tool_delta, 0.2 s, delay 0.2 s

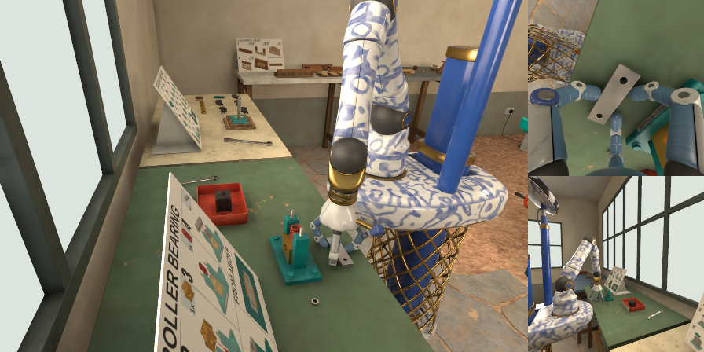R 179 507 594, 1 100 -1, -98 1 -22, 44, tips 0 -31 133, 26 15 133, -25 15 133. Base. Camera 508, 1 46 89, 100 -2 0

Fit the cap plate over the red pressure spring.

R500500500500500500491t500496503i492495500m508495500 B500500500
